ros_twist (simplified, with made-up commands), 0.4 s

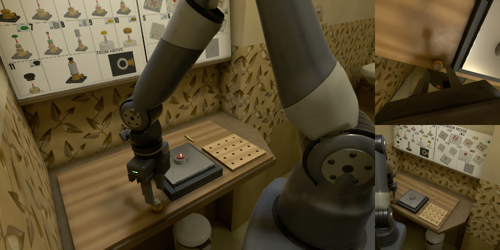R 410 69 79, -1 0 -100, 11 -99 0, 42. Base. Camera 109 390 492, 46 -75 -47, -87 -50 -5

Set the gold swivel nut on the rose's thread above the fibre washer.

twist: {linear: {x: -0.002, y: 0.000, z: -0.011}, angular: {x: 0.00, y: 0.00, z: 0.01}}
gripper: {position: 0.038}
cmd_vel: {linear: {x: 0.000, y: 0.000}, angular: {z: 0.000}}
